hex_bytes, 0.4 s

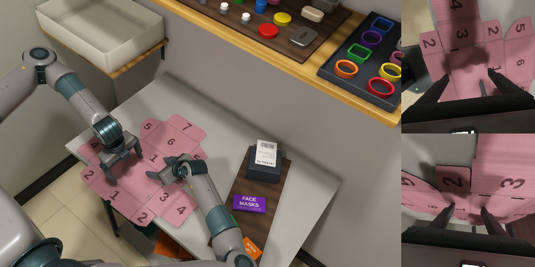R -102 1122 712, -52 70 48, -69 0 -73, 79. L -211 1086 683, 10 99 11, 65 -15 75, 120. Base. Camera 1142, 4 78 62, 100 -6 0

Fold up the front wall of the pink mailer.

7147DE75D7C97F87C160681644B7DE772815762107800800800
